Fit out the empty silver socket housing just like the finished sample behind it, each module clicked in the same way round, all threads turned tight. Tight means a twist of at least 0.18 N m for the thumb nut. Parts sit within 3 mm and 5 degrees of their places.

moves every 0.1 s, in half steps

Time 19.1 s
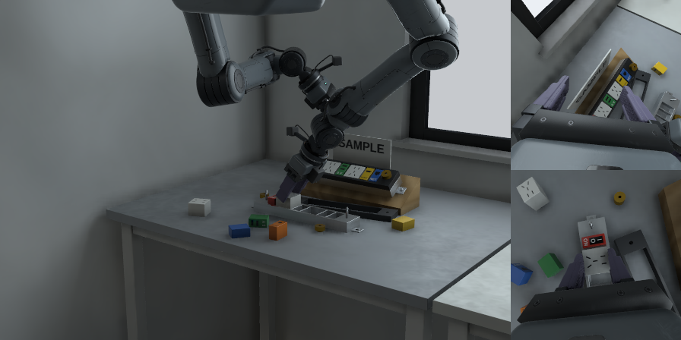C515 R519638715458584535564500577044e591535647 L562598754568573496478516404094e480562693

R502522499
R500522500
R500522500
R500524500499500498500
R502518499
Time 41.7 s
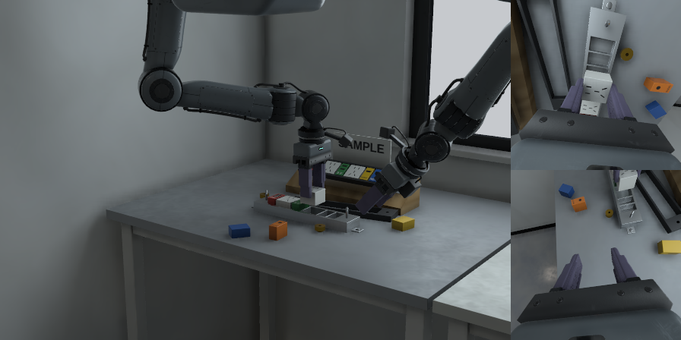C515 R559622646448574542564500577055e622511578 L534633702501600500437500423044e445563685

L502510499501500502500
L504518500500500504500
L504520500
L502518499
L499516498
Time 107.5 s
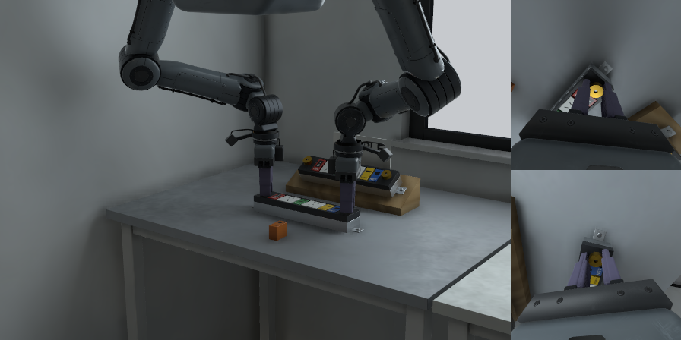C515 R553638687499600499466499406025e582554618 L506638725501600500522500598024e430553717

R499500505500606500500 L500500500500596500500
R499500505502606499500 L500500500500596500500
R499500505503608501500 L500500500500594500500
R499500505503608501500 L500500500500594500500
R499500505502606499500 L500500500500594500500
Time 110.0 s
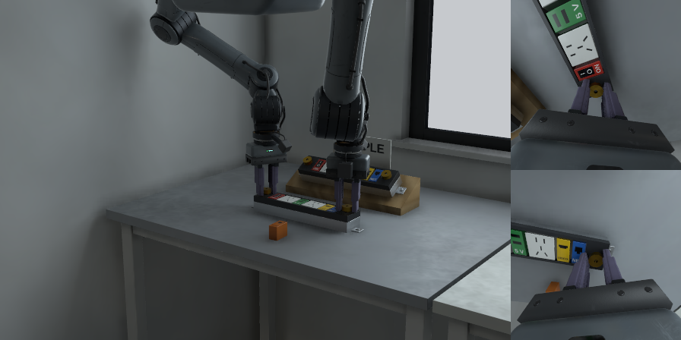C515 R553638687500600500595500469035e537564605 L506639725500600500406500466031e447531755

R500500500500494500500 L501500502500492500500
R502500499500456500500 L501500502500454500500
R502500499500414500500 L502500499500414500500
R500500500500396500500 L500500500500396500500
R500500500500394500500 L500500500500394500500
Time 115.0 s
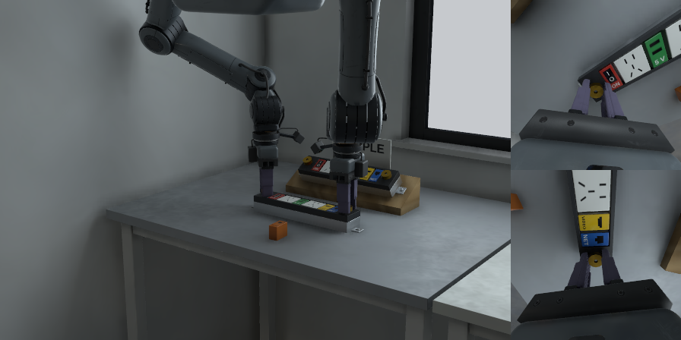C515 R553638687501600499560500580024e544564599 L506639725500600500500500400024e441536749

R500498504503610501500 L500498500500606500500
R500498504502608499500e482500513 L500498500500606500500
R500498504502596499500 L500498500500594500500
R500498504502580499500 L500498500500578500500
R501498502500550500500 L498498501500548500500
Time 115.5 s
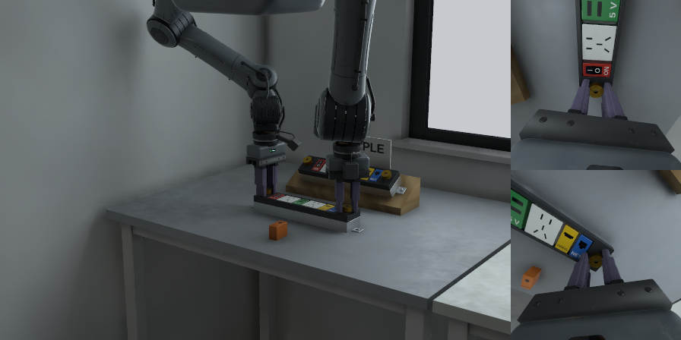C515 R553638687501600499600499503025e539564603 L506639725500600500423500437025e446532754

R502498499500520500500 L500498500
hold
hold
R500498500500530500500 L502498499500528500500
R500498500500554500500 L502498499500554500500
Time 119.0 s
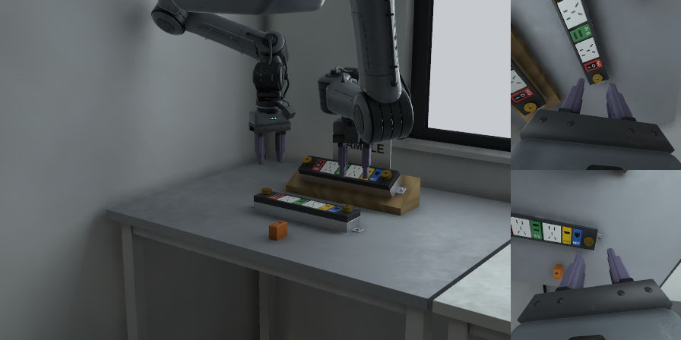C515 R558615683501600500595499469043e557563599 L509616722501600500406501466042e448525759

R544456453 L518470480e543492510
R540476458 L511488487e529494506
R528494469 L504496495
R511500484 L498500501
hold
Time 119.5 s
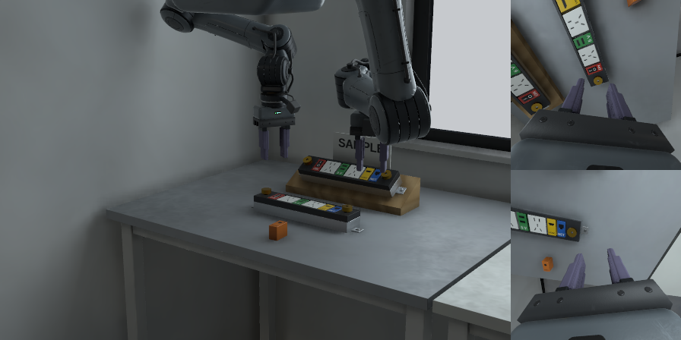C515 R565610674500600500595500469043e564562591 L511613720500600500406500466042e454524761

hold
hold
hold
hold
hold
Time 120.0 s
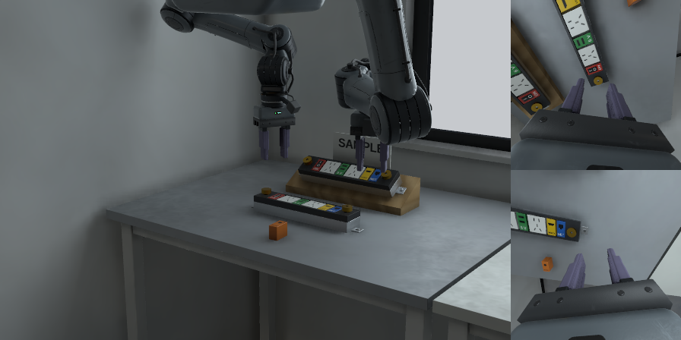C515 R565610674500600500595500469043e564562591 L511613720500600500406500466042e454524761

hold
hold
hold
hold
hold
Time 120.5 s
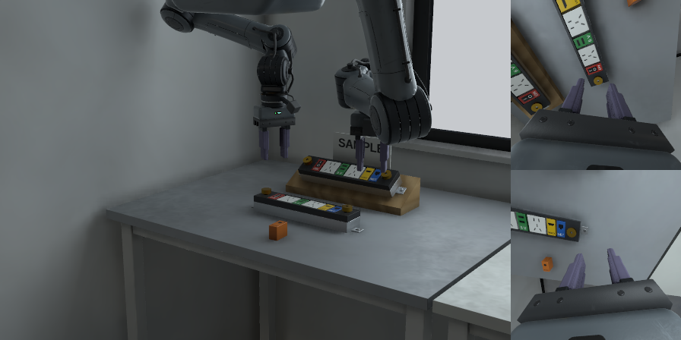C515 R565610674500600500595500469043e564562591 L511613720500600500406500466042e454524761

done
